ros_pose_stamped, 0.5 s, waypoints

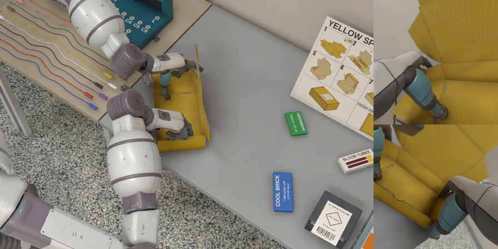R 611 -81 52, 1 -7 -100, 97 -24 3, 69, tips 22 0 153, 19 122 153, 8 56 94. L 733 122 36, 26 -14 -95, -94 -27 -22, 85, tips 22 7 152, 24 -141 148, 8 -55 93. Base. Camera 325 -899 1483, 21 50 -84, 92 -39 0
right_pose: {position: {x: 0.6111, y: -0.0809, z: 0.0517}, orientation: {x: 0.787, y: 0.616, z: -0.019, w: 0.032}}
right_gripper: {position: 0.0687}
right_thumb: {thumb_x: 0.0215, thumb_y: -0.0005, thumb_z: 0.1534}
right_index: {index_x: 0.0191, index_y: 0.1216, index_z: 0.1531}
right_middle: {middle_x: 0.0079, middle_y: 0.0557, middle_z: 0.0937}
left_pose: {position: {x: 0.7326, y: 0.1222, z: 0.0355}, orientation: {x: -0.784, y: 0.602, z: -0.151, w: 0.023}}
left_gripper: {position: 0.0853}
left_thumb: {thumb_x: 0.0221, thumb_y: 0.0075, thumb_z: 0.1516}
left_index: {index_x: 0.0245, index_y: -0.1413, index_z: 0.1476}
left_middle: {middle_x: 0.0077, middle_y: -0.0550, middle_z: 0.0935}
base: {forward: 0.0000, left: 0.0000, turn_left: 0.000}

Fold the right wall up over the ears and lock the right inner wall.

right_pose: {position: {x: 0.6046, y: -0.0847, z: 0.0226}, orientation: {x: 0.777, y: 0.626, z: -0.067, w: 0.015}}
right_gripper: {position: 0.0631}
right_thumb: {thumb_x: 0.0212, thumb_y: 0.0001, thumb_z: 0.1534}
right_index: {index_x: 0.0182, index_y: 0.1109, index_z: 0.1547}
right_middle: {middle_x: 0.0084, middle_y: 0.0545, middle_z: 0.0974}
left_pose: {position: {x: 0.7368, y: 0.1240, z: 0.0174}, orientation: {x: -0.781, y: 0.603, z: -0.155, w: 0.036}}
left_gripper: {position: 0.0850}
left_thumb: {thumb_x: 0.0181, thumb_y: 0.0064, thumb_z: 0.1521}
left_index: {index_x: 0.0241, index_y: -0.1409, index_z: 0.1485}
left_middle: {middle_x: 0.0077, middle_y: -0.0551, middle_z: 0.0936}
base: {forward: -0.0002, left: 0.0000, turn_left: 0.000}
